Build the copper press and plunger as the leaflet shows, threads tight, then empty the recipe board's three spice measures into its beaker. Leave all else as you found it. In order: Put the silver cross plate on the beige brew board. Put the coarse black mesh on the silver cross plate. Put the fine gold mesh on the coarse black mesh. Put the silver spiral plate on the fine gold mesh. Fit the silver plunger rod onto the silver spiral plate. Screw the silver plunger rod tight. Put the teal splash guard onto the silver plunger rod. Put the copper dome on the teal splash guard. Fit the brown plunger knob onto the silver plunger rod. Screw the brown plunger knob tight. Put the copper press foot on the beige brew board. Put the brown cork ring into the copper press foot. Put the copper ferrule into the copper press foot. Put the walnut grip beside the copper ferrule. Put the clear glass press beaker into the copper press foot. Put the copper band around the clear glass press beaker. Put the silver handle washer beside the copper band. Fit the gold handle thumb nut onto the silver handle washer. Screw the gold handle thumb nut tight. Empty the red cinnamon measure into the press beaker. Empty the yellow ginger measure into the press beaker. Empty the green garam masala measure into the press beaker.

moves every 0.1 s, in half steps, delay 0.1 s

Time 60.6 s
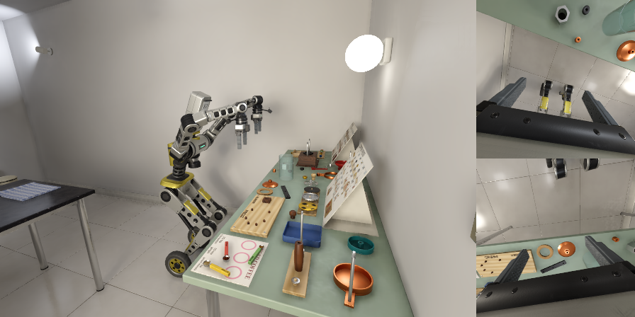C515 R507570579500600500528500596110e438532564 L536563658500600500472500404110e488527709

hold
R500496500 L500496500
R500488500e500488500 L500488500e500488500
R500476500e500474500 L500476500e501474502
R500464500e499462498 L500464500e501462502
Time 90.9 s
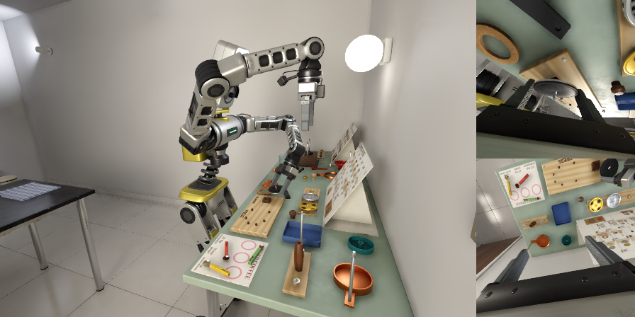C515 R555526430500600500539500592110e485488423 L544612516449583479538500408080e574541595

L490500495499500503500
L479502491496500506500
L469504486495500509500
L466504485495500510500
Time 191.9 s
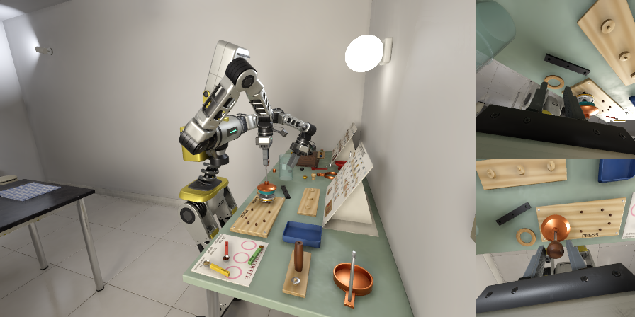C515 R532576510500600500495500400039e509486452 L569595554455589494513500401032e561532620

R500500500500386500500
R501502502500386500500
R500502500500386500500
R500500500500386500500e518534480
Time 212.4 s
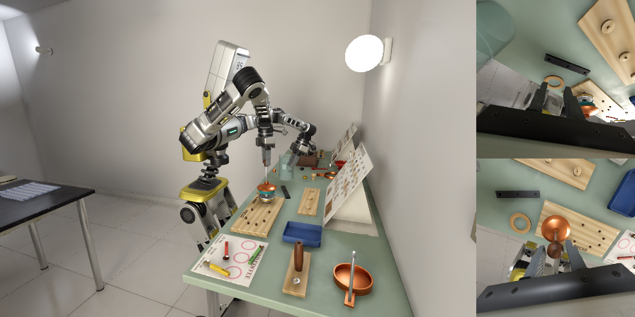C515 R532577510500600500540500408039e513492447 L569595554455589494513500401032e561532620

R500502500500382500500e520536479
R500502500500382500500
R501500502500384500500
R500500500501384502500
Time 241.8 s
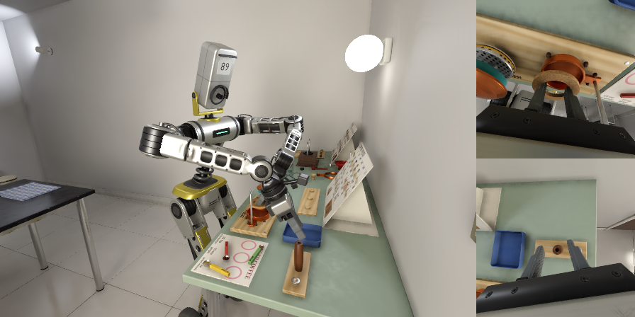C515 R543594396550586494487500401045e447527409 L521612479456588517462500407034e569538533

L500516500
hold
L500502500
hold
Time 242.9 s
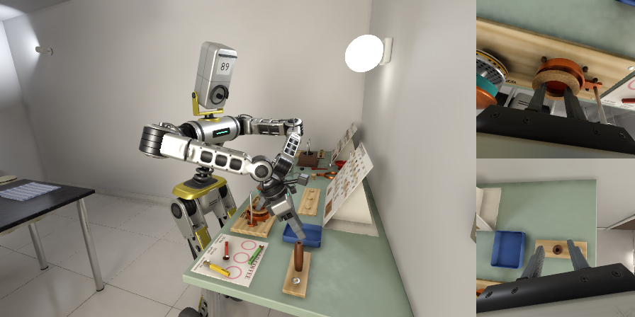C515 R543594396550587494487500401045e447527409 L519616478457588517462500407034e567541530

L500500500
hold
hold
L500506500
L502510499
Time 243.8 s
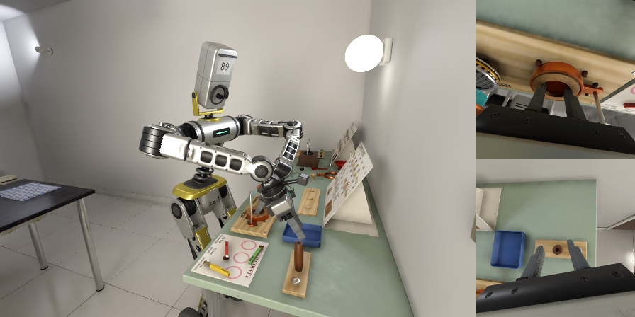C515 R543594396550586494487500401045e447527409 L519620477457588517462500407034e567543529

L500512500
L500504500
hold
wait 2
L500502500500500500490
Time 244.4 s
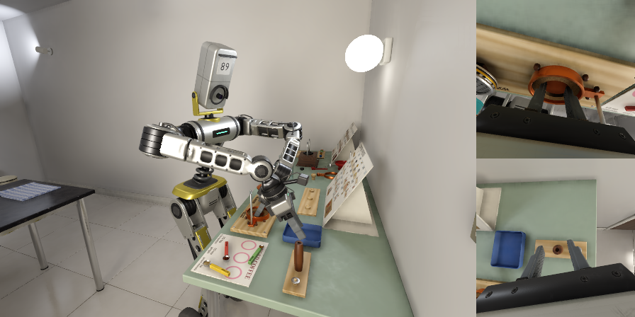C515 R543594396550586494487500401045e447527409 L518622477456588517462499407034e567544529

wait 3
L500502500
hold
hold
L500492500
L500478500e503482503
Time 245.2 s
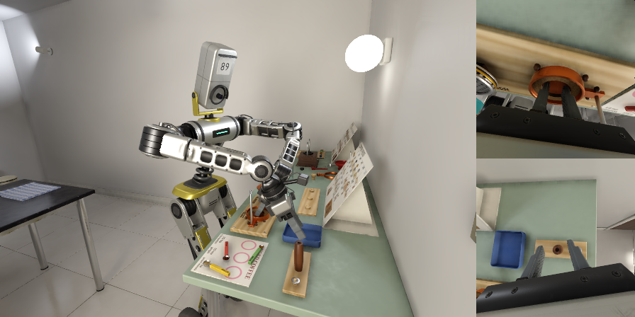C515 R543594396550586494487500401045e447527409 L518622477456588517462499407024e567544530

Re503494501 L500458500e501468504
L500442500
L500450500
L500478500
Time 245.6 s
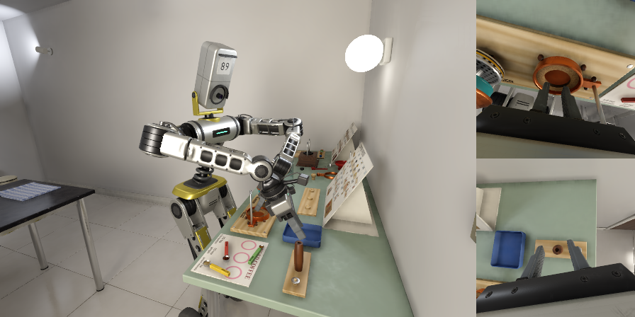C515 R543594396550586494487501401045e447526409 L519612477456588517462499407024e568537531

hold
hold
L500494500500498500500
L500466500501492502500
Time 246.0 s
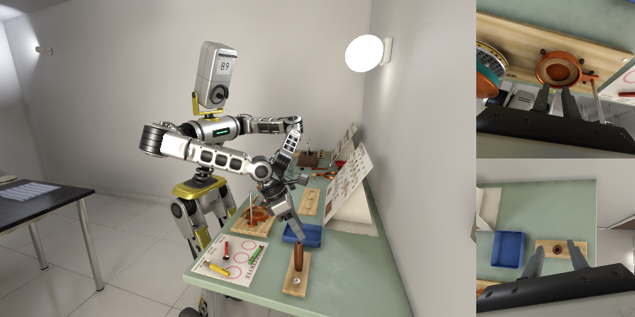C515 R543594396550587494487500401045e447526409 L519611477456588517462499407024e568537531

L499434498501482502500
L499404496501474502500
L499384496501470504503e509434535
L501376502501468504500e509430544
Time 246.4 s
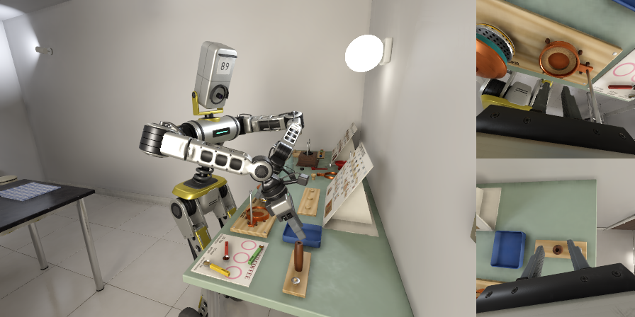C515 R543594396550586494487501401045e447526409 L518595477453588511476499403024e570527537

L503380512502464506500e509434555
L508392536500460506500
L515406561500458506500
L521436586500460506500
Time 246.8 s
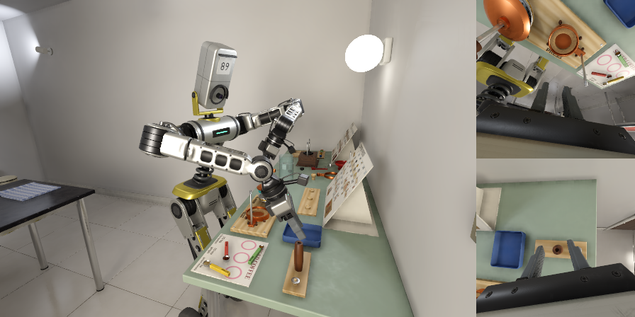C515 R543594396550586494487501401045e447526409 L520568484449586495508499400027e573514554

L526464604500462504503
L530484613501464504500e500506657
L530496615500468504500e486524660
L528500616500470504500e470542663
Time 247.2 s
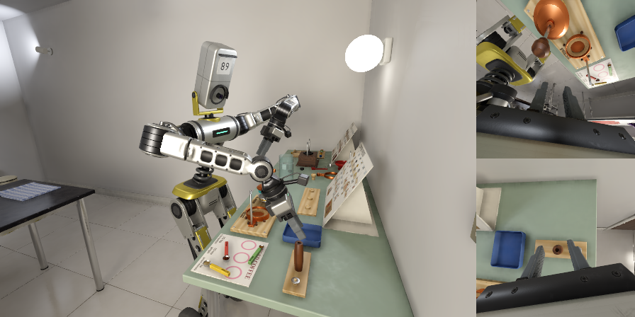C515 R543594396550586494487501401045e447526409 L526563507450584480535499406030e573515587

L533502616500468504500e450560657
L550502611501468504500e435576650
L566502607501470504500e422586634
L563502615500470504500
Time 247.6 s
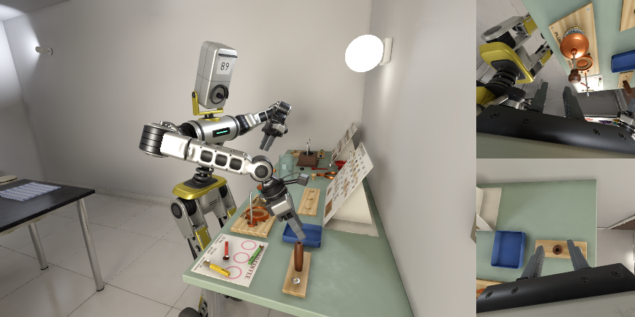C515 R543594396550586494487501401045e447526409 L534562528453582469554499416030e559531620

L552502626499468503503
L530502630501468502500
L514502628501470502500e378602550
L506506620501470502500e380584532
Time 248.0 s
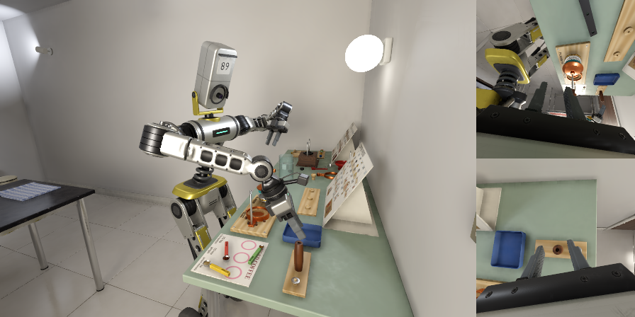C515 R543594396550586494487501401045e447526409 L542562554460580457573499431033e533553637

L506510614499468503500e373548527
L514520613499468503500e370506524
L526530615499466503500e373472520
L531544612499466503500e383448514
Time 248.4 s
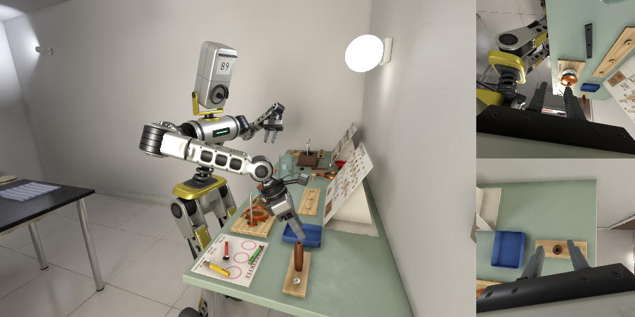C515 R543594396550586494487501401045e447526409 L544565578470578446587499451033e505558642

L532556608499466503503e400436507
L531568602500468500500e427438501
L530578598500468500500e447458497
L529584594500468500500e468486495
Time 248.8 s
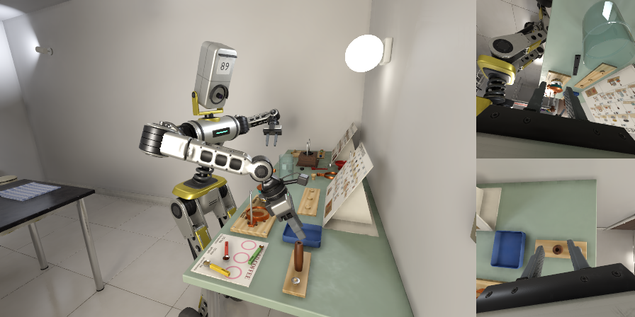C515 R543594396550586494487501401045e447526409 L552579602485576437597500477036e488547642

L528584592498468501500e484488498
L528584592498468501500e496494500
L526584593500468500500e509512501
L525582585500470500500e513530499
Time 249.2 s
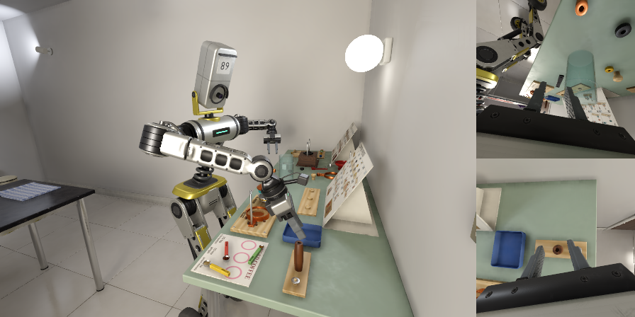C515 R543594396550586494487501401045e447526409 L557595619498575434600500498036e487547642

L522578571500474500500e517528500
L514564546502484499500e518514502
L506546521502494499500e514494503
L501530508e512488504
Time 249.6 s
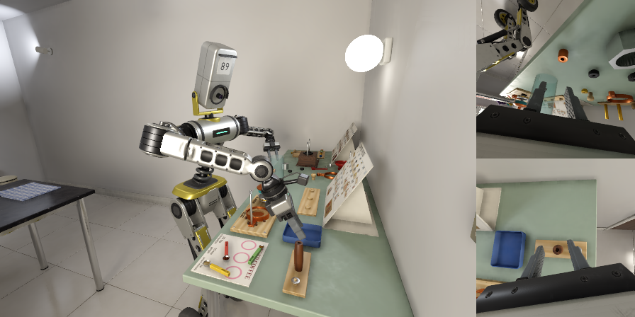C515 R543594396550586494487500401045e447526409 L560609631509574433599500513036e491551642

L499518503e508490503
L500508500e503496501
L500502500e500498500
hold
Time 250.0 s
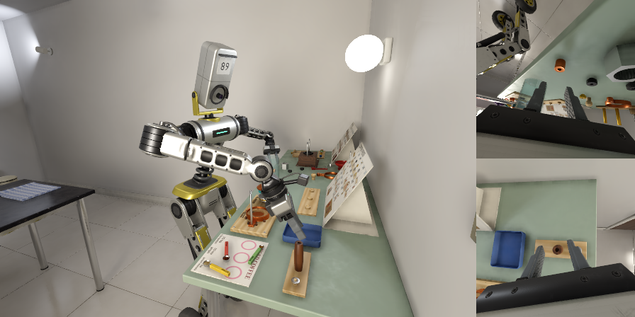C515 R543594396550587494487501401045e447526409 L560613632509574434599500513036e492549642

hold
hold
L501520502e510496503
L501538502e519498503
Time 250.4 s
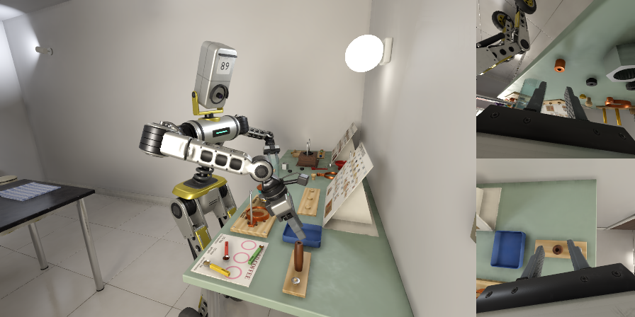C515 R543594396550586494487500401045e447526409 L560614632509574434599500513036e493549642

L501546502e518506502
L501544502
L501538502
L500528500
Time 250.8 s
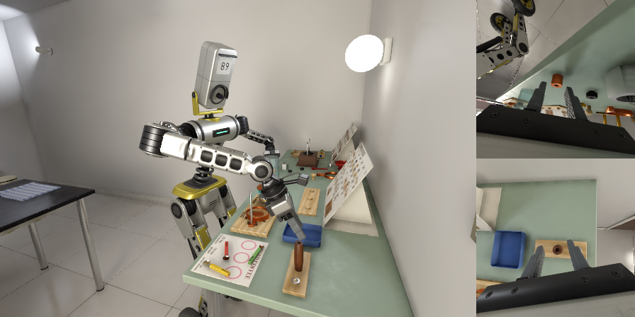C515 R543594396550587494487500401045e447526409 L560624632509574434599500513036e496552643

L500516500
hold
hold
L500498500500500500463
hold
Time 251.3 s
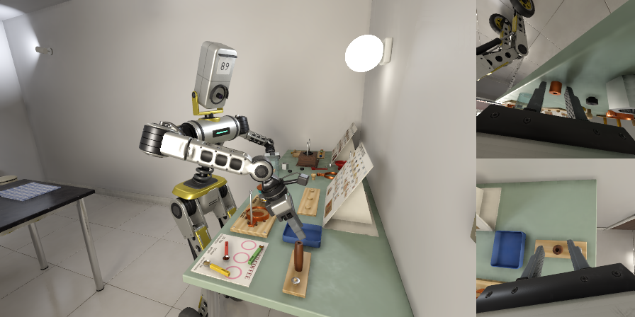C515 R543594396550586494487500401045e447526409 L560626632509574434599500513036e496553642

L500500500
hold
hold
hold
L500476500
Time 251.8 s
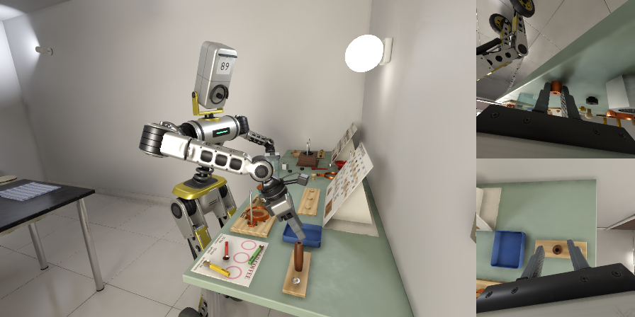C515 R543594396550586494487500401045e447526409 L560625632509574434599500513021e496553642

L500448500
L496424495500504500500
L494412485500510500500
L486408460500528500500
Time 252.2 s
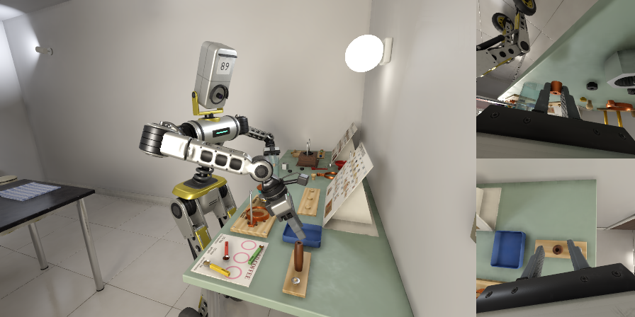C515 R543594396550586494487500401045e447526409 L560611631507575434599500510021e493544643

Re500500500 L476410434498546501500e499462503
L470414419498558501500
L469416416498564501500
L468418414498566501500
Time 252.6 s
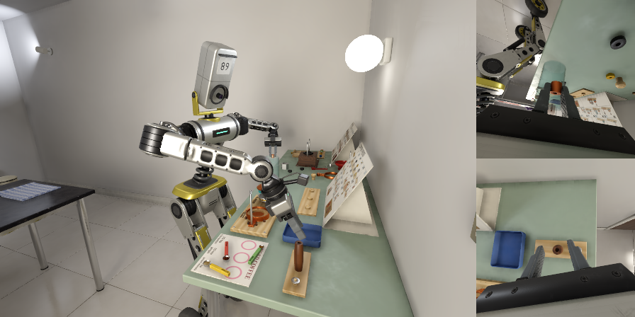C515 R543594396550586494487500401045e447526409 L554592615481575437596500471021e495536644

L468418414498566501500
L469418416498566501500e548466501
L470420417498564501500e559458496
L470428413498560501500e566460493
